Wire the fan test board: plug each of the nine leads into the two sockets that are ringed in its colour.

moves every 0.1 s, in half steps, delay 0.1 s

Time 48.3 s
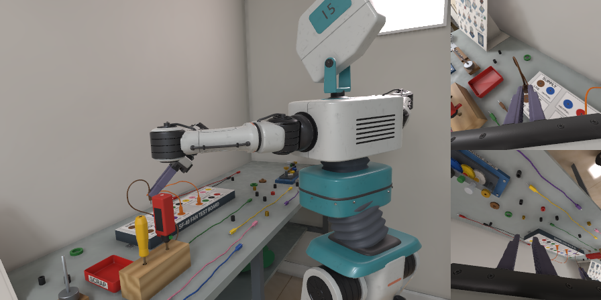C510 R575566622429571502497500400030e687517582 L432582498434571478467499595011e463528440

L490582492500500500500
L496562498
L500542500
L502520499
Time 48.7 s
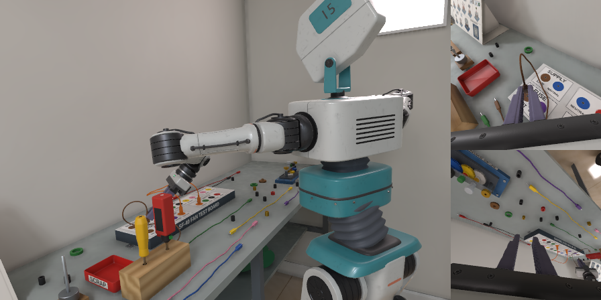C510 R575566622429571502497500400030e687517582 L430600496433570477467500595011e463532441

L500506500
hold
hold
hold
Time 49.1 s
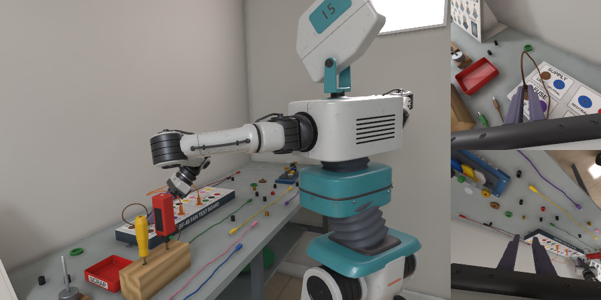C510 R575566622429571502497500400030e687517582 L430601496433571477468500595011e463532441

hold
hold
L501504502
L501510502
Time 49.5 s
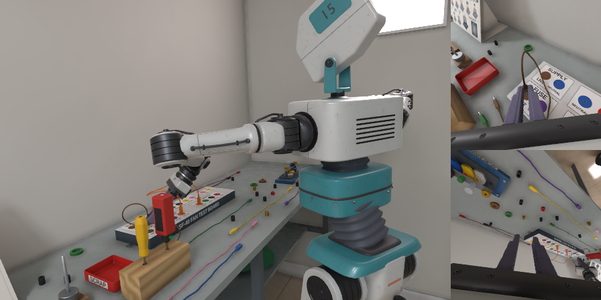C510 R575566622429571502497500400030e687517582 L430601496433571477468500595011e463532441

L500514500
L500514500
L500514500
L500514500
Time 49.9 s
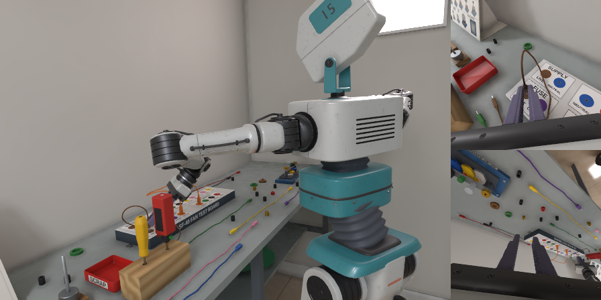C510 R575566622429571502497500400030e687517582 L430604497433570477468500595011e463533442

L500510500
hold
hold
hold
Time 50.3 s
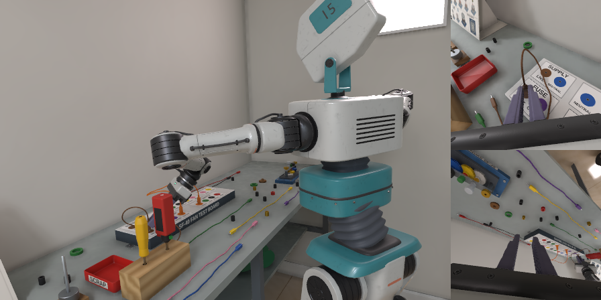C510 R575566622429571502497500400030e687517582 L430604497433570477467500595011e463533442

L501516502501500497500
L503526501501500495500e498496504
L503530501
L503530501502500492500
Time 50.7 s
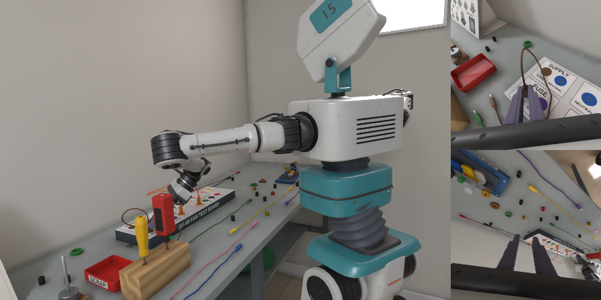C510 R575566622429571502497500400030e687516582 L430606497433570477467499594011e462532443

hold
L503528501
L503514501501502495500
L500500500501502497500
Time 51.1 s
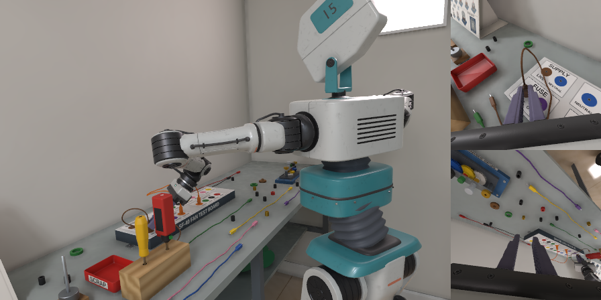C510 R575566622429571502497500400030e687517582 L430606497433570477467499594011e462532443

L500496500499502498500
hold
hold
hold
L501496502500500500513
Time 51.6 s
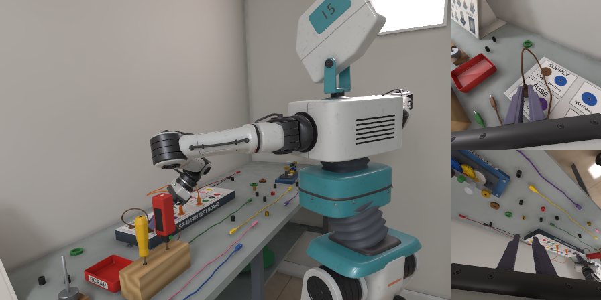C510 R575566622429571502497500400030e687517582 L430606497433571477467500595011e463532443

hold
hold
hold
hold
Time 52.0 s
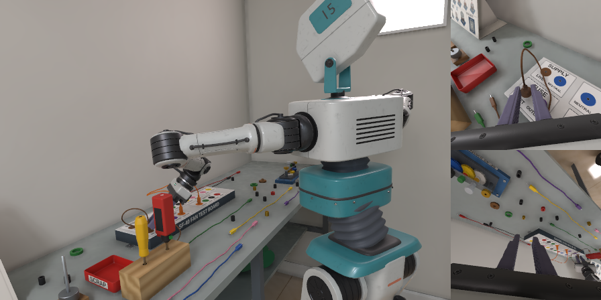C510 R575566622429571502497500400030e687517582 L430605497433571477467500595024e463532443

hold
L517482506
L538462512
L559442521501500495500
L575426528503500486500
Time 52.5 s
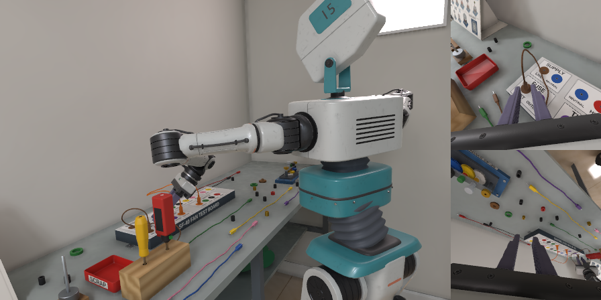C510 R575566622429571502497500400030e687517582 L438598500434572478468500595024e462531444

L586420530508502470500
L592420533512506453500
L603430539513508443500
L612442547513510441500e499472514
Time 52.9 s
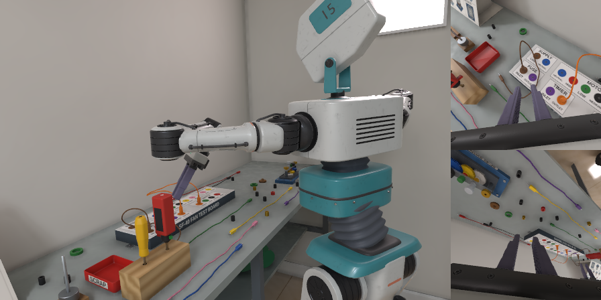C510 R575566622429571502497500400030e687517582 L458581507459590487472501596024e462526445

L622458555514510438500e497476518
L630470557514512438500e497486525
L633476558512512439500e495492526
L630478557512512442500
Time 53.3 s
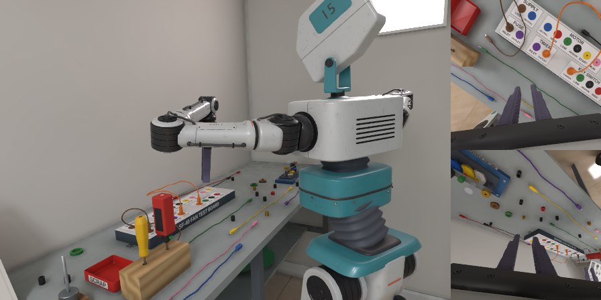C510 R575566622429571502497500400030e687516582 L482573518496600497481502598024e462523449

L612476552511510452500
L593476542509506464500
L570484531506502478500
L546492522
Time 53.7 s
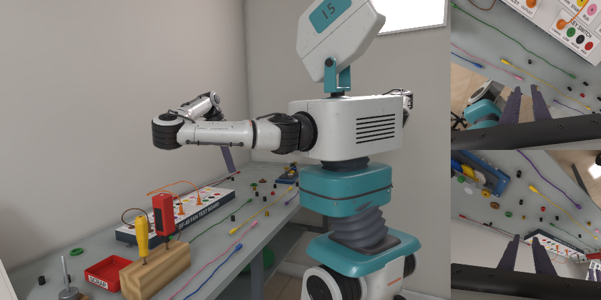C510 R575566622429571502497500400030e687516582 L506568528528596503487500599024e461522458

L522498510
L507500503
hold
hold
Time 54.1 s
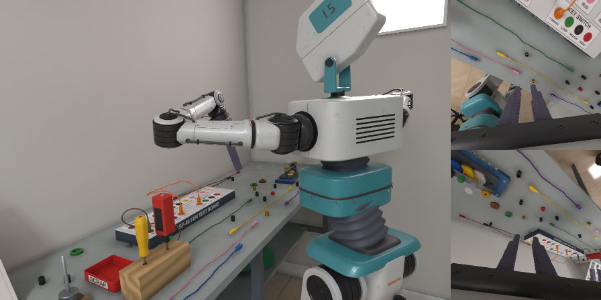C510 R575566622429571502497500400030e687516582 L509568530529596504487500599024e461522460

hold
B500500505
B500500513
B500500522
R497500499 L499500498 B500500530
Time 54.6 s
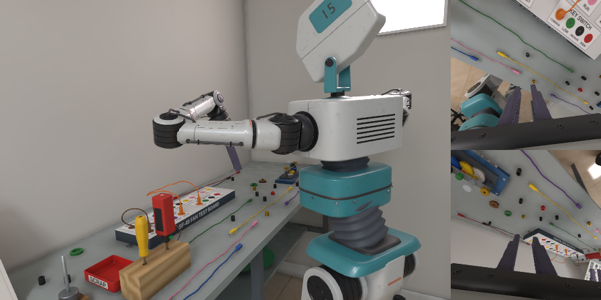C510 R573566622429571501499500400030e685516584 L508568528529596504485500599024e461522458

B500500539
B500500547
B500500554
R499500498 L499500498 B500500560
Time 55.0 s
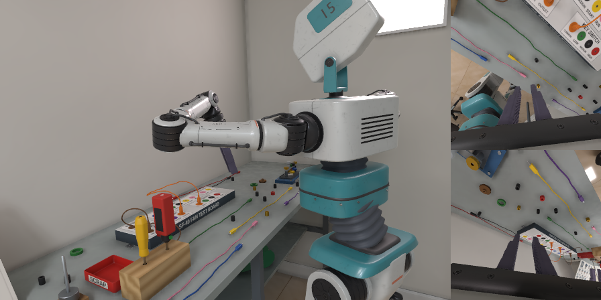C510 R556566618430571493510500401030e672516594 L503568517528596508474500597024e464522442

B500500565
B500500570
B500500574
R497500499 B500500577
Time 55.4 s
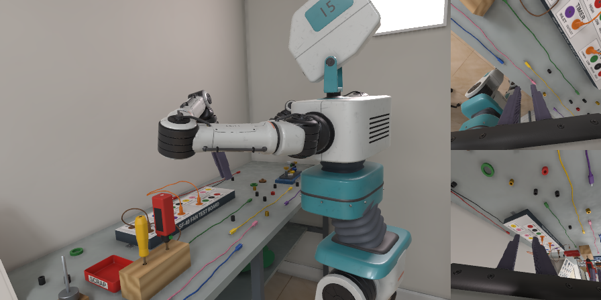C510 R529566607433571479530500405030e648516607 L497568498526596513455500589024e475522416

B500500579
R500500500 B500500580
B500500579
B500500578
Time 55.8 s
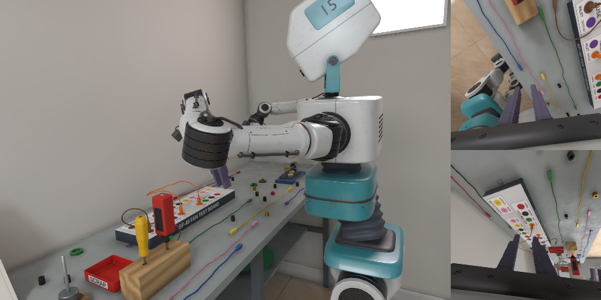C510 R500566586440571463552500415030e615516615 L496568473522596519435500576024e494522388

B500500575
B500500572
B500500568
B500500563
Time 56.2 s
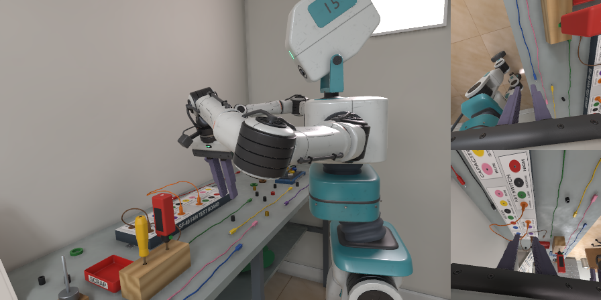C510 R477566561450571450571500429030e583516616 L500568450517596524419500558024e518522367

B500500557
B500500550
R501500502 B500500543
B500500535
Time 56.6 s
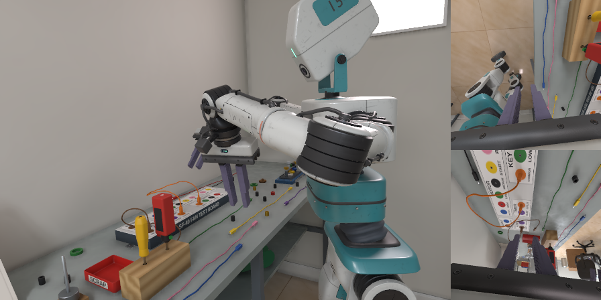C510 R464566536461571441583500445030e555516610 L508568431512596527409500541024e543522353

B500500527
R501500502 L499500503 B500500518
R500500504 B500500509
hold
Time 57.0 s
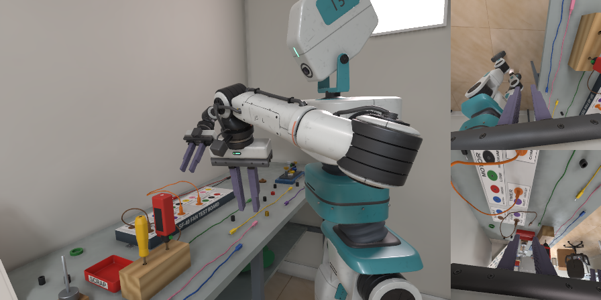C510 R460566526465571438587500451030e547516607 L512568425510596528406500535024e551522350

hold
hold
hold
R493506481
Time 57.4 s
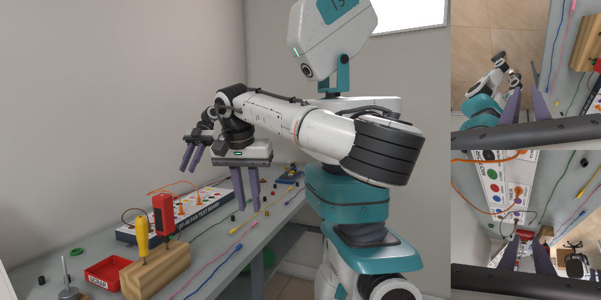C510 R460566526465571438587500451030e548516607 L512568425510596527406500535024e551522350

R484516458502500499500
R474532434504502500500
R468546419507502500500
R463548408507500503500e425482438
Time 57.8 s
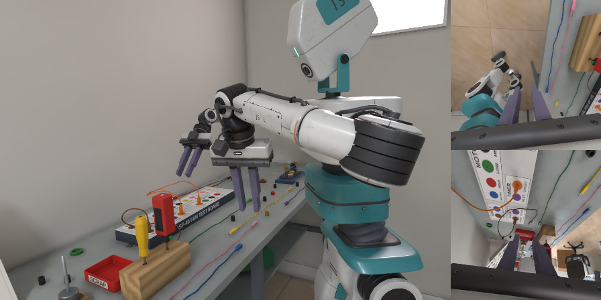C510 R457570518465572440587500450030e541515603 L512568425510596527406500535024e551522350

R462544402504500502500
R462548402
R462558406498498501500
R468572419494496501500
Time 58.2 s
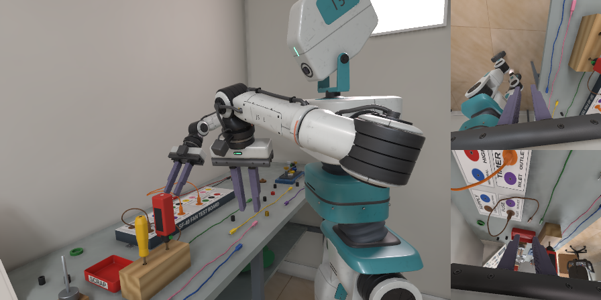C510 R449581496465574442587502451030e524513587 L512568425510596527406500535024e551522350

R473582435491498501500
R477580451
R481570465497500502500e475546459
R486552476498500501500e483532471
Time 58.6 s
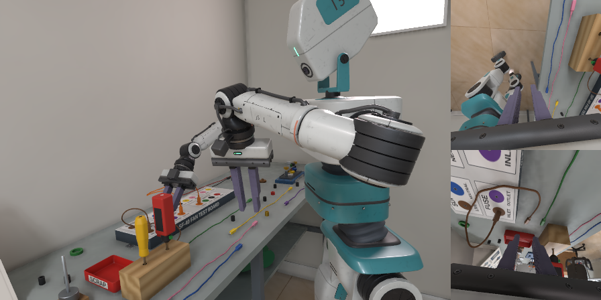C510 R442600480467571438588500453030e513527573 L512568425510596527406500535024e551522350

R492538486
R496518493
hold
hold
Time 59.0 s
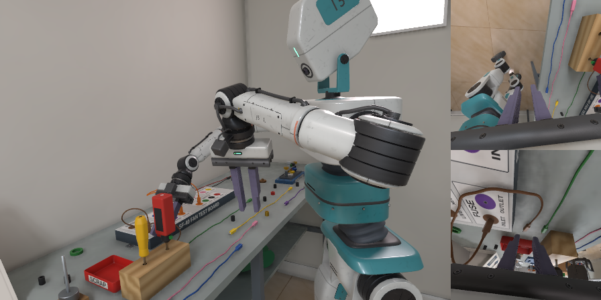C510 R441606477466571438588500453030e512530570 L512568425510596527406500534024e551522350

R494514483
R490528468
R492540472
R495544487
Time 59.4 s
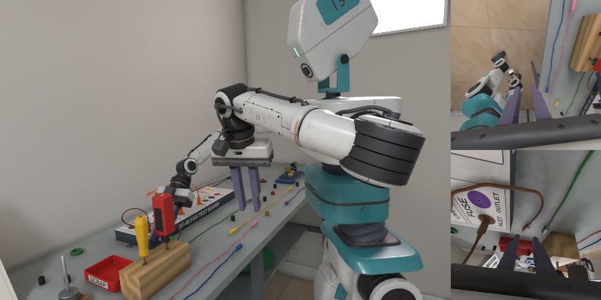C510 R440610473467571438588500453030e510535565 L512568425510596527406500534024e551522350

R498538497
R499528498
R500514500
R500504500
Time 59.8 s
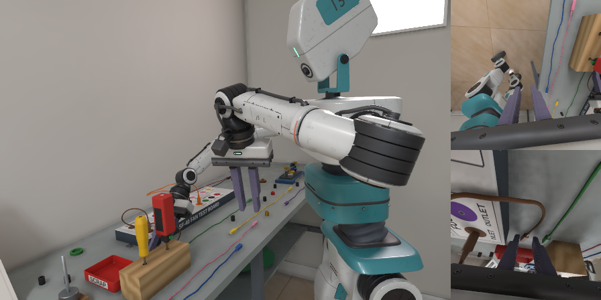C510 R439618472466571438588500452030e510539563 L512568425510596527406500535024e551522350

hold
R500502500500500500470
hold
hold
hold
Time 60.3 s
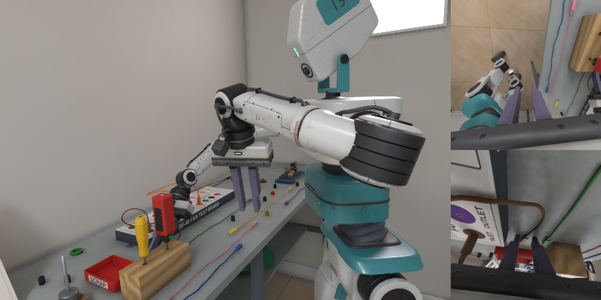C510 R439618472466571438588500453011e510539563 L512568425510596527406500535024e551522350

hold
hold
R498478501
R501450502
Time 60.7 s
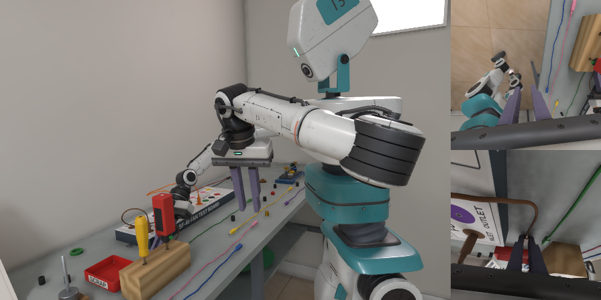C510 R439618472466570438588500453011e510539563 L512568425510596527406500535024e551522350

R500416500501498502500e497440511
R501396502502494503500e502432515
R499382503507488508500
R496378505513482513500
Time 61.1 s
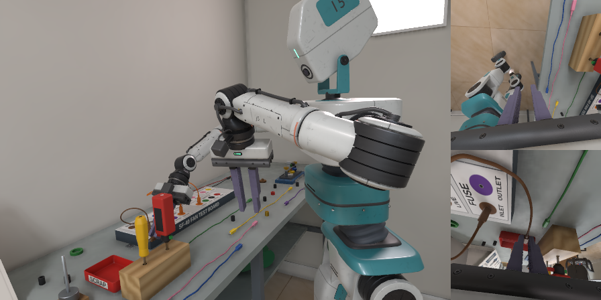C510 R439598472466571438589503455011e510524567 L511567425510596528406500534024e551521350

R495382508517474520500
R492380507521468527500
R491380508525464530500e508446490
R489380509526464528500e511442484
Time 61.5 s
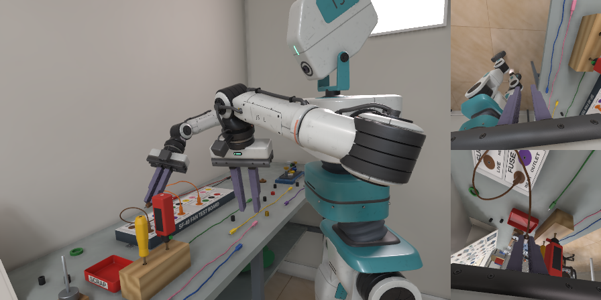C510 R438574474466573441594521473011e512515568 L512568425510596527406500535024e551521350

R486380511527464530500e508448479
R480382517528462532500e509452476
R469388530529462534500e504458467
R456400540531464533500e502466461
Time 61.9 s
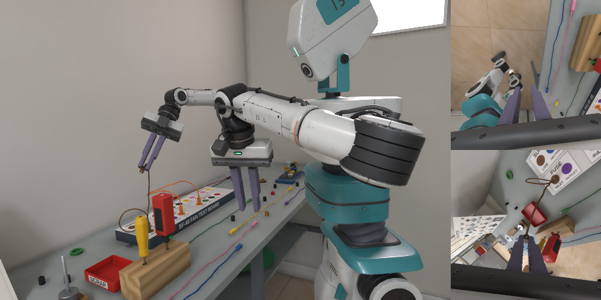C510 R434544478465577447587548511011e514501561 L512568425510596527406500534024e551522350

R440432559535464535500e494480459
R427470576540462536500e492496463
R431518583543460537500e493512488
R443556581546462538500
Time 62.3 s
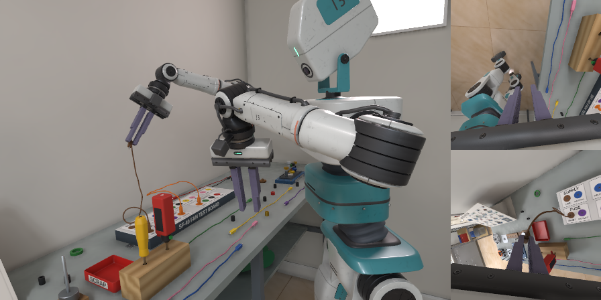C510 R422532489459580456568559544011e513499555 L512568425510596527406500535024e551522350

R462580569548464537500
R479592555551464535500
R488602538552464532500e506518538
R491604524553466531500
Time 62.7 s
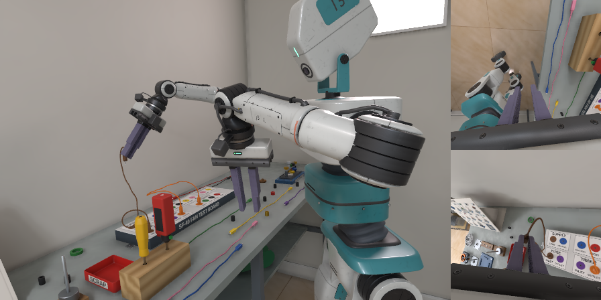C510 R413551506445580475529547583011e513505564 L512568425510596527406500535024e551522350

R497606511554466528500
R500608500552468525500
R500612496544474523500e485524479
R500612496534482517500e485530474
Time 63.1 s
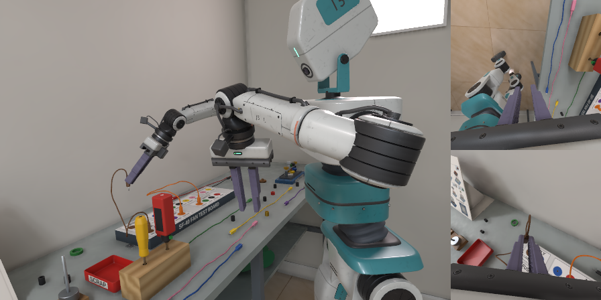C510 R412572508435575489502517599011e512508564 L512568425510596527406500534024e551522350

R501600497520490509500e485540479
R500586500e486546485
R498562501e492534491
R498542501
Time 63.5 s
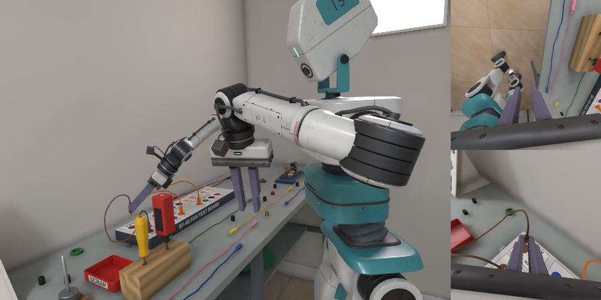C510 R412595507429571494492500600011e509517559 L512568425510596527406500535024e551522350

R500520500500500500500
hold
hold
hold
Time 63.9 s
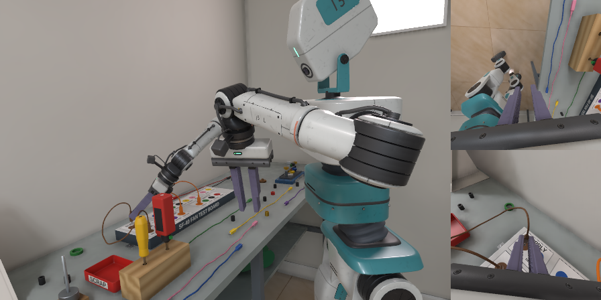C510 R412600507429571494492500600011e508520558 L512568425510596527406500535024e551522350

R498500501
hold
hold
R502506499
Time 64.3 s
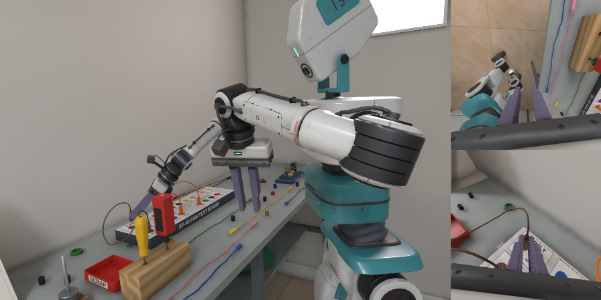C510 R412600507429571494492500600011e508520558 L512568425510596527406500535024e551522350

R502512499
R500514500
R500512500
R500514500
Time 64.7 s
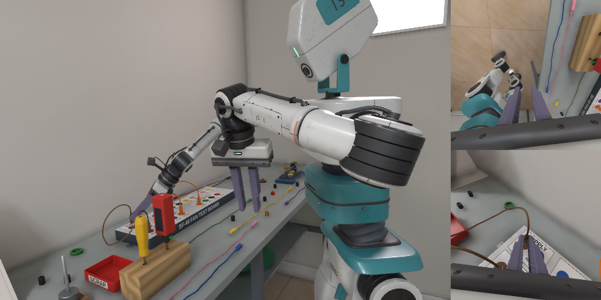C510 R412602507429571494492500600011e508522558 L512568425510596527406500535024e551522350

R500516500
R500512500
hold
R500506500
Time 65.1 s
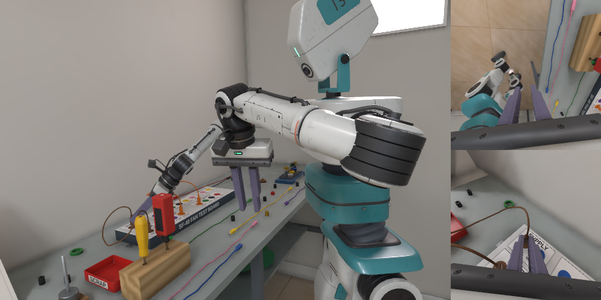C510 R412604507429570494492500600011e508523558 L512568425510596527406500535024e551522350

hold
R500508500
R500518500501500497500
R500528500500500496500
R500534500500500493500e500528500
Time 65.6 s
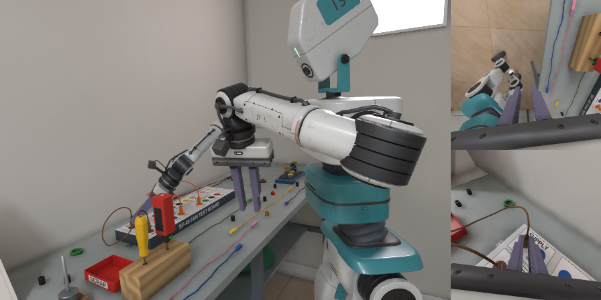C510 R412605507429570495492500600011e508524558 L512568425510596527406500535024e551522350

R503540501
hold
R503530501
R501516502500500496500
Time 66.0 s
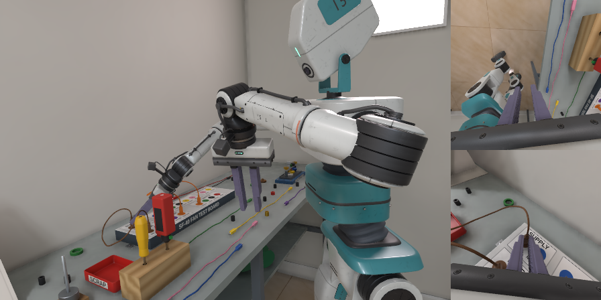C510 R412606507429571495492500600011e508526558 L512568425510596527406500535024e551522350

R500500500499500498500
R500498500
R500496500500500500500
hold
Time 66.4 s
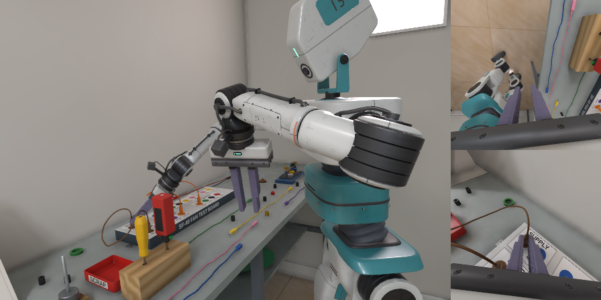C510 R412606507430571495492500600011e508526559 L511568425510596527406500534024e551522350

hold
R500496500500500500513
hold
hold
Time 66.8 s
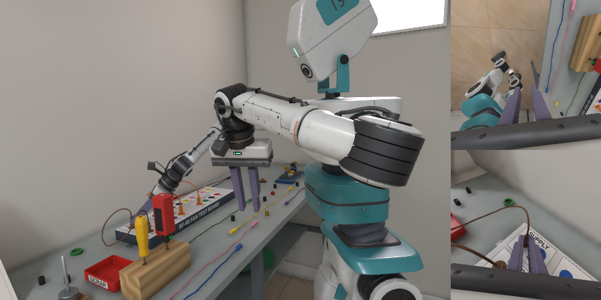C510 R412606507430571495492500600011e508526559 L511568425510596527406500534024e551522350

hold
hold
hold
hold
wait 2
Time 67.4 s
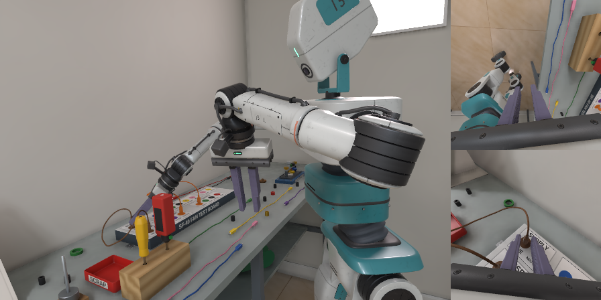C510 R412605507430571495492500600024e508526559 L512568425510596527406500535024e551522350

hold
hold
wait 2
R517484501
R535464504
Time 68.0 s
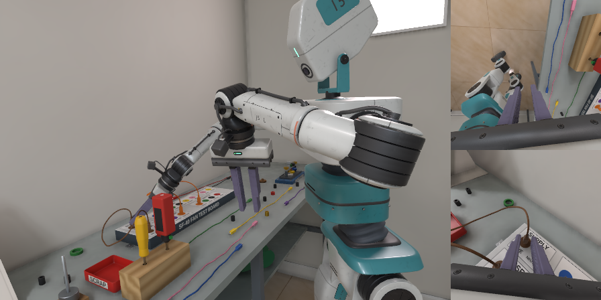C510 R412606507430571495492500600024e508526559 L512568425510596527406500535024e551522350

R555442507497502499500
R569428510492510495500e525444550
R573418512484526489500e527440542
R570416516473540481500e527444533
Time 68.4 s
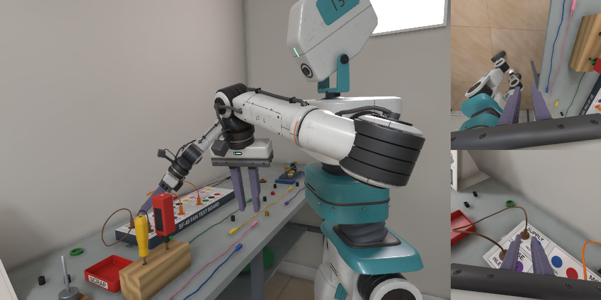C510 R426591509431572496498504600024e513514570 L512568425510596528406500535024e551522350

R560420522467548476500
R546424531464552475500
R529434545461554474500
R513440560461556474500
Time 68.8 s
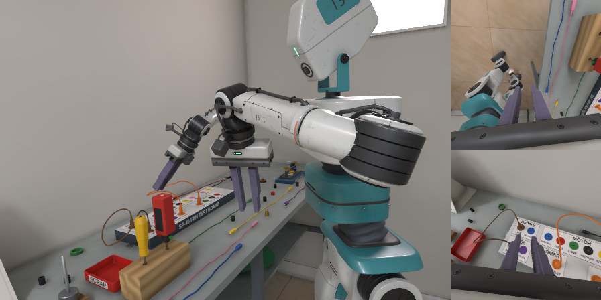C510 R437576514441581499531523592024e518507575 L512568425510596528406500535024e551522350

R502450573461554474500
R497464581460552475500e526500536
R495476589458552476500e523506535
R494482592459552478500e524516537
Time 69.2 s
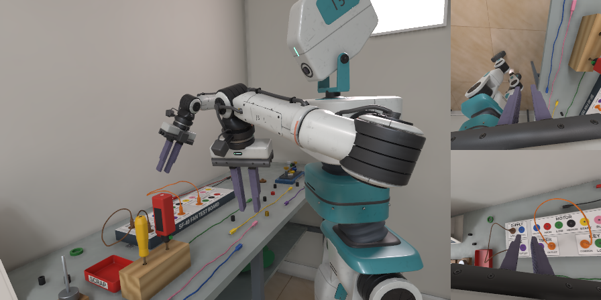C510 R438564532458591493574538556024e525506585 L512568425510596528406500535024e551522350

R495494594460550480500e522522536
R494506595458550481500e521526534
R493518593456550482500e522532533
R492532588455548483500e520538530
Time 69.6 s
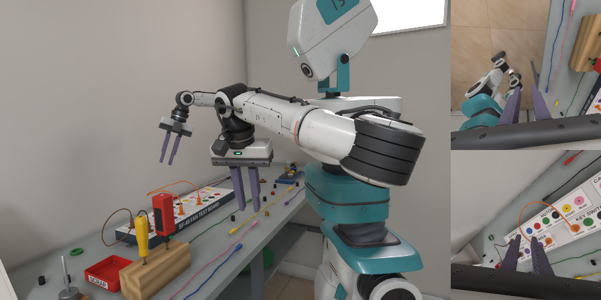C510 R437563550467592479592537516024e528510591 L512568425510596528406500534024e551522350

R492548580456546485500
R494562571457546486500
R495570561456544489500
R493578551457542491500
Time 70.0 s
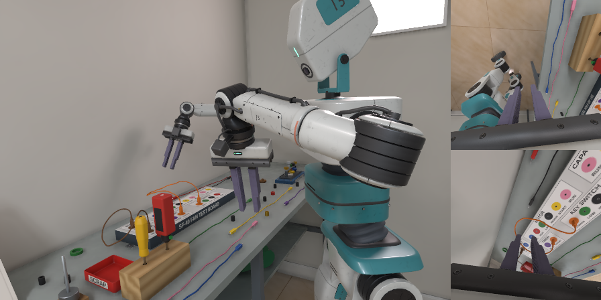C510 R435575570467584458592519466024e533523599 L512568425510596528406500534024e551522350

R491588540461538493500
R488592531467532496500
R484588516478520499500
R485580502489510502500
